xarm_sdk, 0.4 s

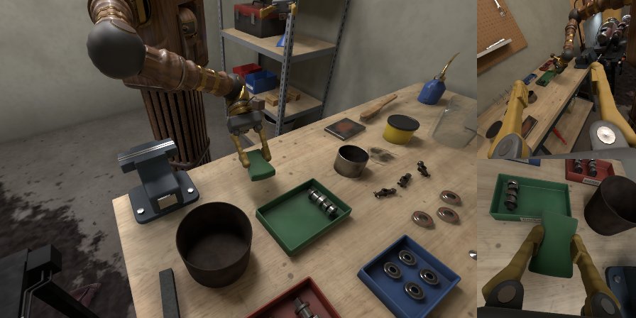R 473 -420 102, 46 -64 -61, -82 -58 -1, 42. L 440 100 352, -8 -99 -7, -99 9 -10, 100. Camera 551 -871 494, -21 73 -65, 97 25 -2
right.set_servo_cartesian([472.8, -420.2, 101.9, -179.2, -52.1, -55.4])
right.set_gripper_position(354)
left.set_servo_cartesian([440.5, 100.1, 351.7, -122.9, -83.1, -151.8])
left.set_gripper_position(850)

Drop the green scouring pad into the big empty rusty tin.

right.set_servo_cartesian([453.6, -537.1, 137.8, -180.3, -51.9, -54.6])
right.set_gripper_position(343)
left.set_servo_cartesian([440.3, 99.9, 351.6, -123.5, -83.0, -151.1])
